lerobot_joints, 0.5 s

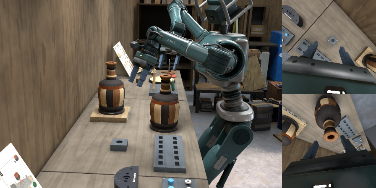R joints 136 18 -104 125 -70 49 44, 301 59 317, 21 38 -90, -87 49 0, 73. L joints 123 76 -104 119 82 -94 -109, 432 380 314, 36 21 -91, 51 -86 0, 71. Torso joints 412. Base. Camera 314 1689 634, 7 -96 -27, -100 -8 2
{"right_j1.pos": 135.8, "right_j2.pos": 17.8, "right_j3.pos": -103.9, "right_j4.pos": 125.2, "right_j5.pos": -70.2, "right_j6.pos": 48.8, "right_j7.pos": 43.8, "right_grip.pos": 66, "left_j1.pos": 122.9, "left_j2.pos": 75.7, "left_j3.pos": -103.8, "left_j4.pos": 119.0, "left_j5.pos": 81.8, "left_j6.pos": -94.3, "left_j7.pos": -108.6, "left_grip.pos": 65, "t1.pos": 412.3, "forward.pos": 0.0, "left.pos": 0.0, "turn_left.pos": 0.0}

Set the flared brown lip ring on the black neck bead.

{"right_j1.pos": 136.0, "right_j2.pos": 40.5, "right_j3.pos": -105.5, "right_j4.pos": 134.2, "right_j5.pos": -66.7, "right_j6.pos": 56.1, "right_j7.pos": 29.5, "right_grip.pos": 66, "left_j1.pos": 122.7, "left_j2.pos": 75.8, "left_j3.pos": -103.9, "left_j4.pos": 119.1, "left_j5.pos": 81.7, "left_j6.pos": -94.2, "left_j7.pos": -108.6, "left_grip.pos": 65, "t1.pos": 413.5, "forward.pos": -0.2, "left.pos": 0.1, "turn_left.pos": 0.0}
